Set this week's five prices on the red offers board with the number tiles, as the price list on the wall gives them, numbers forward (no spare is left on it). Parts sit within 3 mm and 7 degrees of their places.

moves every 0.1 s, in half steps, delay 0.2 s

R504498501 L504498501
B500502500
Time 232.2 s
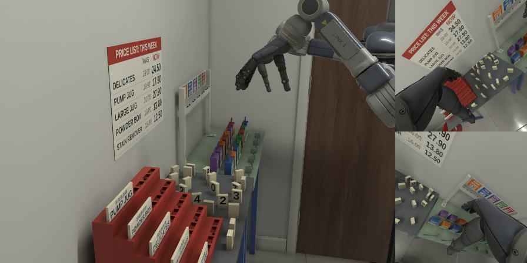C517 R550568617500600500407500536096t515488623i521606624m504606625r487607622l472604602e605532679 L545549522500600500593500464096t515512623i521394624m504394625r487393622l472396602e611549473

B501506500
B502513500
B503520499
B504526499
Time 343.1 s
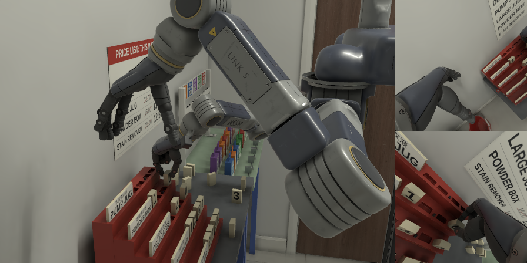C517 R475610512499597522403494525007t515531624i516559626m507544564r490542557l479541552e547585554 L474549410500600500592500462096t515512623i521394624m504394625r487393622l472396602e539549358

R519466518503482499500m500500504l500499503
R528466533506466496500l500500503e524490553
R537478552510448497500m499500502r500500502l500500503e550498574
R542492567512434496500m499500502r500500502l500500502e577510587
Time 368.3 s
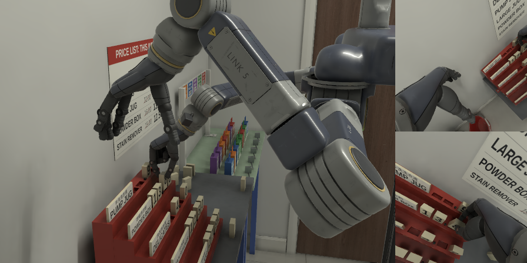C517 R474607503497599488403500523002t515535624i516560625m507544565r490542558l478541552e544558570 L474549410500600500592500462096t515512623i521394624m504394625r487393622l472396602e539549358

R501504496512500498500
R499504491517500496500
R501506492515500495500
R502508494510500497500
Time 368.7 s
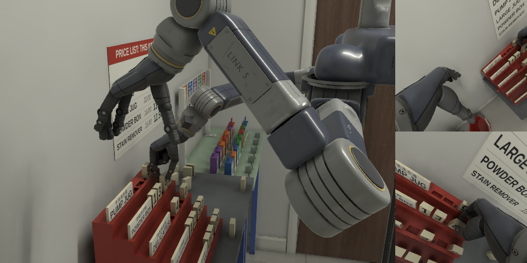C517 R474608503498600493403500523002t515535624i516560625m507544565r490542558l478541552e541557567 L474548410500600500592500461096t515512623i521394624m504394625r487393622l472396602e539549358

R503506499
hold
hold
hold
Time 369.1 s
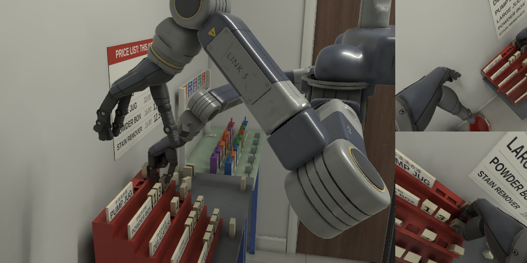C517 R473609502500600499403500523002t515535624i516560625m507544565r490542558l478541552e540557565 L474549410500600500592500462096t515512623i521394624m504394625r487393622l472396602e539549358

hold
R502502501t500504499i500497499
Rt500501500i500499500
Rt500499500i500501500
R504500501t500497500i500503500
R504498501t500497500i500503500
R502494501
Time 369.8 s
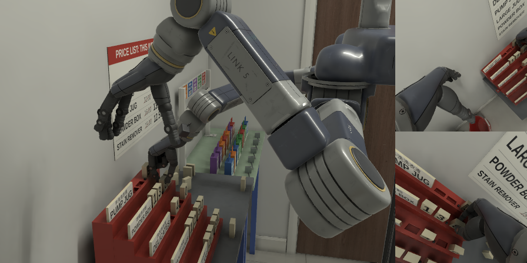C517 R473610502500600499403500523004t515534624i516561625m507545565r490542558l478541552e540557565 L474548410500600500592500462096t515512623i521394624m504394625r487393622l472396602e539549358

R502482501t500497500m500500502r500500502l500500502e496486499
R506472502500496500500m500501504r500499504l500499504e499480504
R516466513500480500500i499501500m500501505l500499503e515482528
R526468526501460498500r500500504e535486553
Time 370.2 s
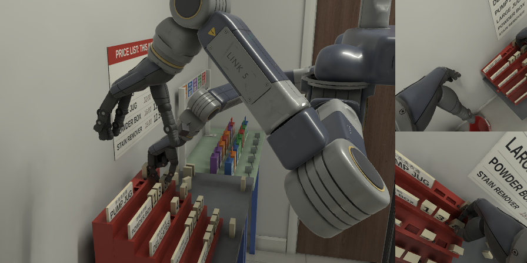C517 R473608502500600499403500523008t515531624i516563625m507544565r490542558l478541553e539555565 L474549410500600500592500462096t515512623i521394624m504394625r487393622l472396602e539549358

R539478542500438496500m500498505r500501503l501500502e560494576
R550492552500422496500m499498504r500500502e578492585
R559498558500418496500t500499500m499499504r500500502e582492576
R562500561500420496500l500500502e582504563
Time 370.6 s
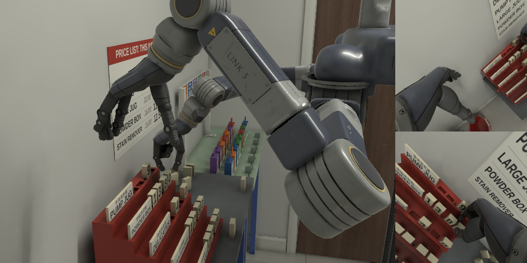C517 R480602509503600500401503487010t515530624i515565625m507544571r490542563l478540557e552552581 L474549410500600500592500461096t515512623i521394624m504394625r487393622l472396602e539549358

R562498561500422496500
R563498564501422496500r500499501
R566500566503418497500
R569500569504414495500l501499501
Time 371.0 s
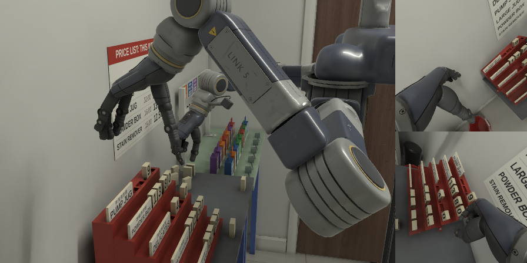C517 R491602521504600503421505438011t514529624i515565625m506544574r490541565l478540559e565553591 L474548410500600500592500461096t515512623i521394624m504394625r487393622l472396602e539549358

R576500578504406495500e532508513
R585500584506396496500e524500510
R588500587505394498500e518484509
R588500587505394498500e519470512
